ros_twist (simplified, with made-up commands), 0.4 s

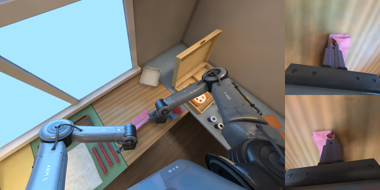R 318 -152 60, 26 6 -96, -94 -22 -27, 2. L 268 68 61, 26 6 -96, 94 22 27, 2. Base. Head -25 67. Camera 213 -24 846, 36 -17 -92, -42 -91 0

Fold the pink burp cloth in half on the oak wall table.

right_twist: {linear: {x: -0.059, y: -0.013, z: -0.061}, angular: {x: 0.05, y: -0.20, z: 0.00}}
right_gripper: {position: 0.000}
left_twist: {linear: {x: -0.058, y: -0.013, z: -0.060}, angular: {x: 0.06, y: -0.20, z: 0.00}}
left_gripper: {position: 0.000}
cmd_vel: {linear: {x: 0.000, y: 0.000}, angular: {z: 0.000}}
head: {pan: 0.00, tilt: 0.00}
